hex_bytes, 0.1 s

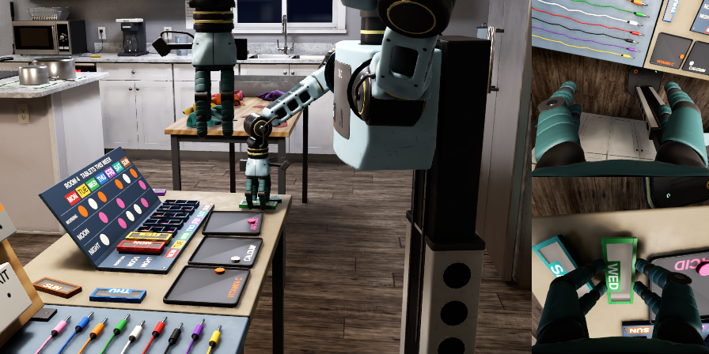R -24 548 1736, 0 100 0, -19 0 -98, 36, tips 19 -26 130, 19 25 131, -19 26 131, -19 -26 130. L -77 172 964, 0 100 0, -4 0 100, 112, tips 19 66 131, 19 -66 131, -19 -66 131, -19 66 131. Base. Camera 572, 0 26 96, 100 1 0

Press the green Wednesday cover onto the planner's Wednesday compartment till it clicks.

7998927A6800800800CFF8008008008008008008008008008008008007FA8007FE800800800000800800800800800800800800800800800800800800800
